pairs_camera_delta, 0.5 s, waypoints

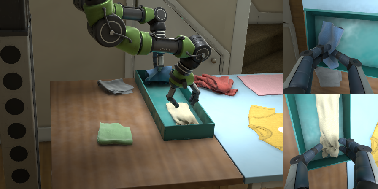R 160 29 1667, 15 76 63, 96 -26 8, 41, tips 0 -30 145, 12 28 147, -12 28 146. L 79 -121 2041, 0 84 55, 19 54 -82, 0, tips 0 7 144, 12 -8 146, -12 -9 146. Base. Camera 788, 4 -92 -39

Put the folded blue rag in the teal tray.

R: position x=+0 y=+0 z=+0 grip=-1 thumb thumb_x=+0 thumb_y=-1 thumb_z=+0 index index_x=+0 index_y=+0 index_z=+0 middle middle_x=+0 middle_y=+1 middle_z=+0 | L: position x=+5 y=+39 z=-18 rotation rx=+4.8 ry=-0.8 rz=+2.2 thumb thumb_x=+0 thumb_y=-9 thumb_z=-5 index index_x=+0 index_y=+8 index_z=-3 middle middle_x=+0 middle_y=+9 middle_z=-4 | base forward=+0 left=+0 turn_left=+0.0
